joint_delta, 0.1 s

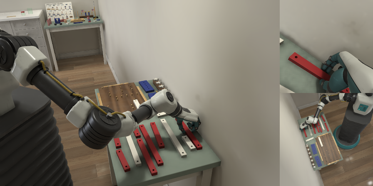R joints -14 56 86 15 -49 68, 382 -635 20, 7 -9 -99, 64 -76 11, 26, tips 14 26 124, 23 68 125, 6 67 126, -10 40 66, -22 39 60. Torso joints 399. Base. Camera -422 -792 663, 79 38 -49, 41 -91 -4

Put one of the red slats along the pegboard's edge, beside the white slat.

R508487489491505492501t500500500i500500500m500500500r500499499l500500500 B500500500
